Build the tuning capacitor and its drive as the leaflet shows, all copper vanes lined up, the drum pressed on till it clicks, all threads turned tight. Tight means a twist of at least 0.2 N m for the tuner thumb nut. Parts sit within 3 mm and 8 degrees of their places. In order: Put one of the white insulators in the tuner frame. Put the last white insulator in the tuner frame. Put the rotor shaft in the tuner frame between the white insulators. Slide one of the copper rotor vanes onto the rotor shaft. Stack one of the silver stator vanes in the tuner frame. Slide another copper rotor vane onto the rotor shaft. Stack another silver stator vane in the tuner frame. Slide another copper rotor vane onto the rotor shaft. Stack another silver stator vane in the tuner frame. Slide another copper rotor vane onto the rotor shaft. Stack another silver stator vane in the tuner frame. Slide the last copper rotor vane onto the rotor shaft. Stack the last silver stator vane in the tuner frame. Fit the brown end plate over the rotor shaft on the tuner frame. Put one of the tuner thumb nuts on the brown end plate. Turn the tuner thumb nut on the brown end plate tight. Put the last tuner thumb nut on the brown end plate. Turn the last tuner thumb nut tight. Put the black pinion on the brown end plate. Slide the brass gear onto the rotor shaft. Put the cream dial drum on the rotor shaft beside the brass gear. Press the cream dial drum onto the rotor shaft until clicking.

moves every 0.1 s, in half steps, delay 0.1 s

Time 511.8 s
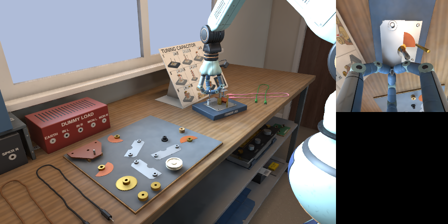C524 R543589493500600500504500400009t500488631i512506631m489506632e570470434

R500512500
R500510500
R500510500
R500510500
R500512500
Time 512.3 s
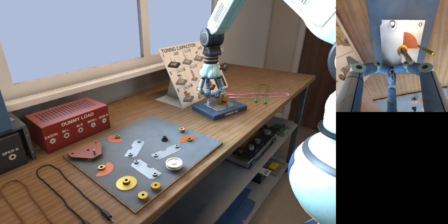C524 R543593493500600500504500400009t500488631i512506631m490506632e569472436

R500512500
R500512500
R500510500
R500506500
R502504500
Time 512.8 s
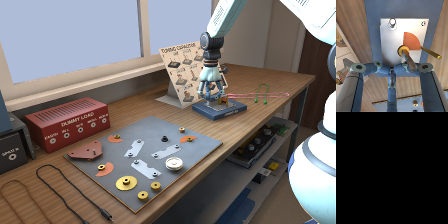C524 R543596493500600500504500400009t500488631i512506631m490506632e568474437

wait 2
Rt500506497i491494494m511495492
Rt500502499i497498498m504498498
R500500498t500499500i501500500m499500500
Rt500497500i503502500m497502500
Rt500496500i504502500m496503500
Ri503502500m497502500
